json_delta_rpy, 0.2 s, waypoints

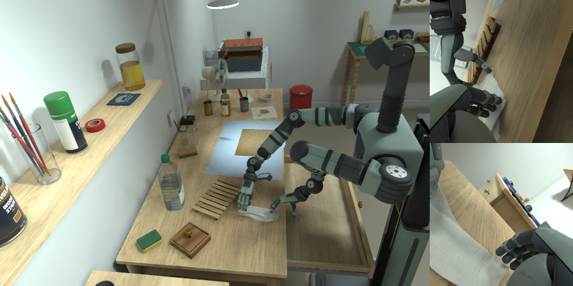R 568 4 805, 8 37 -93, 19 91 37, 52, tips 12 7 105, 18 72 106, 3 72 105, -11 72 103. L 403 14 791, 18 26 -95, -97 19 -13, 81, tips 12 10 103, 18 -89 104, 3 -90 105, -11 -90 103. Base. Camera 385 1050 1858, 23 -81 -54, -97 -21 -10

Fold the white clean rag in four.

{"right": {"position": {"x": 0.6, "y": 0.1, "z": -1.8}, "rotation": {"roll": 0.1, "pitch": 0.0, "yaw": 0.0}, "grip": 0.66, "thumb": {"thumb_x": 1.0, "thumb_y": -0.1, "thumb_z": -1.0}, "index": {"index_x": 0.0, "index_y": -0.3, "index_z": 0.0}, "middle": {"middle_x": 0.0, "middle_y": 0.1, "middle_z": -0.1}, "ring": {"ring_x": 0.0, "ring_y": -0.5, "ring_z": 0.0}}, "left": {"position": {"x": 0.1, "y": 0.1, "z": 0.0}, "thumb": {"thumb_x": 0.1, "thumb_y": 0.0, "thumb_z": 0.0}, "index": {"index_x": 0.0, "index_y": 0.7, "index_z": -0.1}, "middle": {"middle_x": 0.0, "middle_y": -0.2, "middle_z": 0.0}, "ring": {"ring_x": 0.8, "ring_y": 0.6, "ring_z": 0.1}}, "base": {"forward": -0.1, "left": 0.1, "turn_left": 0.0}}
